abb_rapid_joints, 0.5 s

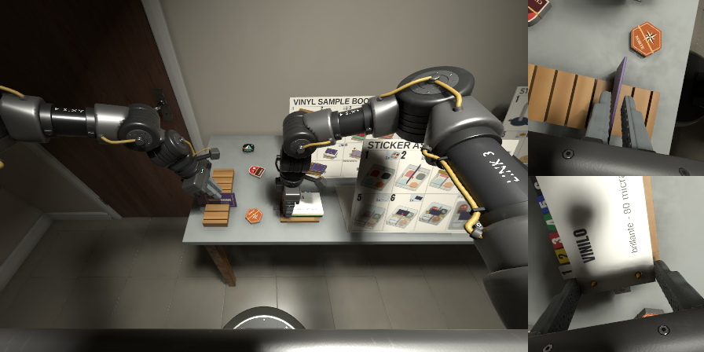R joints 94 9 -115 97 -65 1 -93, 494 -77 45, 1 1 -100, -100 0 -1, 84. L joints 99 36 -118 109 -42 7 73, 498 151 92, 0 -42 -91, -100 -1 0, 14. Torso joints 776. Base. Head 0 50. Camera 128 0 617, 64 0 -77, 0 -100 0
T_ROB_R: MoveAbsJ [94.3,8.6,-114.8,96.9,-65.2,0.9,-92.6], vmax, fine, tool0;
T_ROB_R: g_MoveTo 84.4;
T_ROB_L: MoveAbsJ [98.8,36.0,-118.0,109.1,-42.2,7.1,73.1], vmax, fine, tool0;
T_ROB_L: g_MoveTo 13.9;
Set_torso [776.0];
Set_base [0.0,0.0,0.0];
Set_head [0.1,50.0];

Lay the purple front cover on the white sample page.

T_ROB_R: MoveAbsJ [94.3,8.6,-114.8,96.9,-65.2,0.8,-92.5], vmax, fine, tool0;
T_ROB_R: g_MoveTo 99.4;
T_ROB_L: MoveAbsJ [98.2,35.9,-118.1,108.9,-42.0,6.7,72.8], vmax, fine, tool0;
T_ROB_L: g_MoveTo 0.0;
